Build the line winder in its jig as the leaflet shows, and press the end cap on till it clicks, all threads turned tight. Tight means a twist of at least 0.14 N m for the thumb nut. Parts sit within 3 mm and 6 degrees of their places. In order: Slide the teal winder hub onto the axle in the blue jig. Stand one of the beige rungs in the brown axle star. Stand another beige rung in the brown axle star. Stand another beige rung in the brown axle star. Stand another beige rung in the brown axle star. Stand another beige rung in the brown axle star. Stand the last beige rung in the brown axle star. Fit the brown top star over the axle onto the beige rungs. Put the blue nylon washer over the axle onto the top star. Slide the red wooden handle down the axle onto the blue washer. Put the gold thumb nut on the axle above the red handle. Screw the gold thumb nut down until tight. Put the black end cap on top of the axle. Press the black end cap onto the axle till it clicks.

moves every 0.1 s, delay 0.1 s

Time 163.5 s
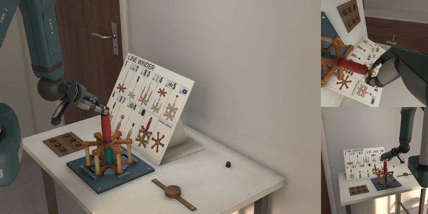C524 R452644573575560528464500593019t515522625i515570625m506543572e419522519

R500500500m500500502
Rm500500502
hold
Rt500506500i500496500
R501499500499501502500
R501499500499501503500t500506500i500496500
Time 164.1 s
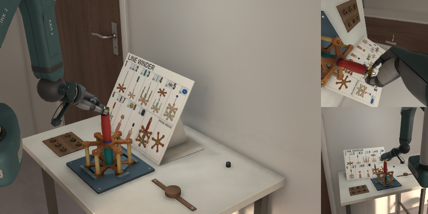C524 R452644573575560528465500594015t515526625i515568625m506543574e419522519

R500499501499502504500t500500499i500495500
R502498502497508514500t500504499i500497500
R505496505494520532500t501509498i501494499m500500499
R507494504495532543500t501514497i501492497m500500497
R508494504499540545500t502514497
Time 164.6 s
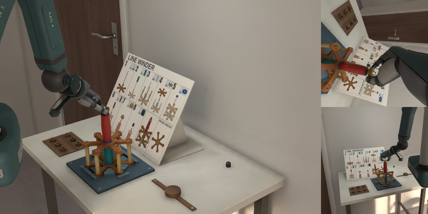C524 R453644574557582511483498599013t514526625i516566626m506543573e417516511

R508496503504544541500i501491497m500500497
R507497501510547536500t502512497m500500497
R506498497516549533500m500500497
R506500495522550529500m500500497
R504501493528548526500
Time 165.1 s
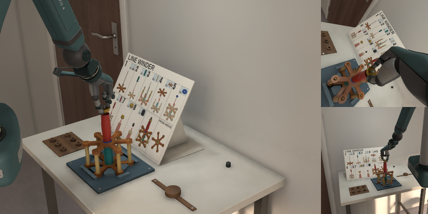C524 R454643574490599510568499574012t514528624i516567625m506543568e419515508

R502503492534545523500m500500497
R501505491540540519500
R500507491546533515500
R499506492541523511500t504511498m500501498
R499503495524512506500
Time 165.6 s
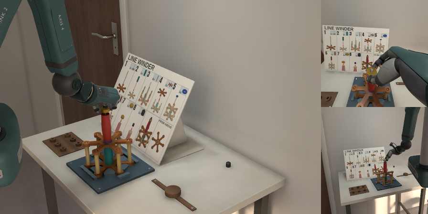C524 R454644572487563577599499517012t514528624i516567625m506544565e428526519

hold
hold
hold
hold
R501499500497499499500t501506499i500495499
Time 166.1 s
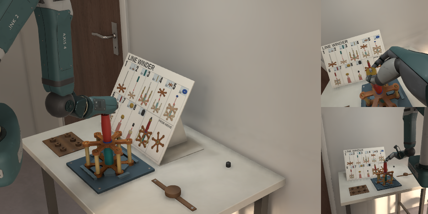C524 R454644572488557581599500514013t515527625i516567625m506544563e430529521

R501499501492497498500t500501500i500499500
R501497505475488494500t500498500i500502500
R502495508460476490500t500497500i500504500
R501492508455466484500
R500493508459459480500i500501500
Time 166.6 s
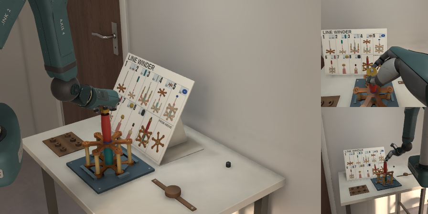C524 R454644573482585550593498536018t515524625i515569625m506544563e422517510

R498496507466454477500
R496498506472451474500
R494500503479451470500t500500499
R492501502485451467500
R491503500491453463500t500499499m500500501
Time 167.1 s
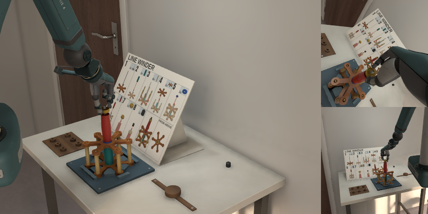C524 R454643574513599496535499594019t515523625i515569625m506544563e417515509

R491504498496456459500t500499500m500499505
R492506495502461453500i500501500m500500506
R493506494507468453500m500500506
R495504496506481468500m500500505
Rm500499504
